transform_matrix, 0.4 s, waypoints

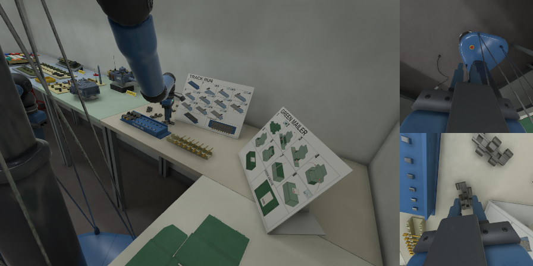R 629 -198 42, 0 -1 -100, 100 -5 0, 28. L 185 220 89, 0 0 -100, 0 -100 0, 17. Base. Camera -417 -417 547, 87 2 -49, 7 -99 9
right matrix: 0.048 0.999 -0.002 0.629 0.999 -0.048 -0.008 -0.198 -0.008 -0.001 -1.000 0.042; gripper: 0.028
left matrix: 1.000 0.000 -0.002 0.185 0.000 -1.000 0.000 0.220 -0.002 0.000 -1.000 0.089; gripper: 0.017
base: 0.000 0.000 0.000

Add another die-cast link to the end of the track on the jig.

right matrix: 0.042 0.999 -0.001 0.628 0.999 -0.042 -0.006 -0.199 -0.006 -0.001 -1.000 0.026
left matrix: 1.000 0.000 0.000 0.185 0.000 -1.000 0.000 0.220 0.000 0.000 -1.000 0.089
